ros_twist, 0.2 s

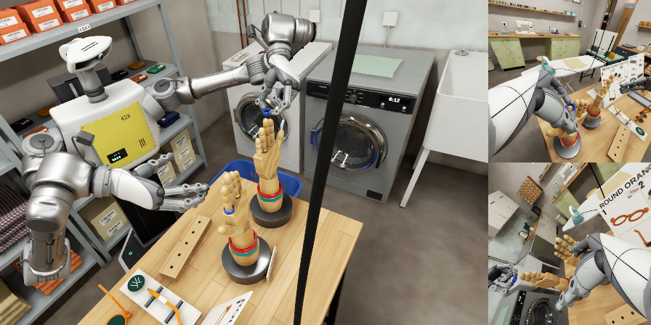R 658 -14 324, -10 95 -28, 95 0 -32, 104, tips 9 -10 133, 25 112 135, 7 113 135, -11 113 131. L 656 247 347, -4 -65 -76, -100 6 1, 9, tips 17 -33 122, 18 -68 123, 7 -48 70, -11 -46 63. Base. Camera 1120 -190 728, -62 45 -65, 67 74 -12

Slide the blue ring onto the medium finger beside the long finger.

right_twist: {linear: {x: 0.000, y: 0.000, z: 0.000}, angular: {x: 0.00, y: 0.00, z: 0.00}}
right_gripper: {position: 0.104}
right_thumb: {thumb_x: 0.000, thumb_y: 0.000, thumb_z: 0.000}
right_index: {index_x: 0.000, index_y: 0.000, index_z: 0.000}
right_middle: {middle_x: 0.000, middle_y: 0.000, middle_z: 0.000}
right_ring: {ring_x: 0.000, ring_y: 0.000, ring_z: 0.000}
left_twist: {linear: {x: 0.037, y: -0.009, z: -0.014}, angular: {x: 0.00, y: 0.00, z: 0.00}}
left_gripper: {position: 0.000}
left_thumb: {thumb_x: 0.000, thumb_y: 0.000, thumb_z: 0.000}
left_index: {index_x: 0.000, index_y: 0.000, index_z: 0.000}
left_middle: {middle_x: 0.000, middle_y: 0.000, middle_z: 0.000}
left_ring: {ring_x: 0.000, ring_y: 0.000, ring_z: 0.000}
cmd_vel: {linear: {x: 0.000, y: 0.000}, angular: {z: 0.00}}
